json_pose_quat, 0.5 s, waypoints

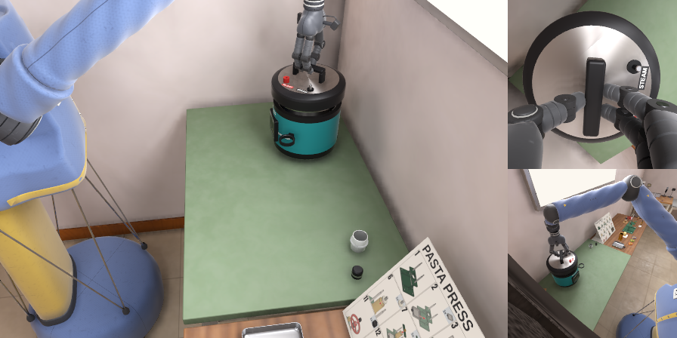R 910 -87 316, 0 0 -100, -82 -58 0, 17, tips 0 -19 176, 15 21 178, -15 20 178. Base. Camera 393 -1173 916, 21 72 -66, 95 -31 -3
{"arm": {"position": [0.910, -0.087, 0.316], "rotation": [0.001, -0.889, 0.459, 0.001], "gripper": 0.017, "thumb": [0.000, -0.019, 0.176], "index": [0.015, 0.021, 0.178], "middle": [-0.015, 0.020, 0.178]}, "base": [0.000, 0.000, 0.000]}

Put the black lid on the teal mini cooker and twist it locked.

{"arm": {"position": [0.911, -0.087, 0.288], "rotation": [-0.011, -0.891, 0.455, 0.001], "gripper": 0.003, "thumb": [0.000, 0.013, 0.159], "index": [0.015, -0.005, 0.167], "middle": [-0.015, -0.007, 0.166]}}
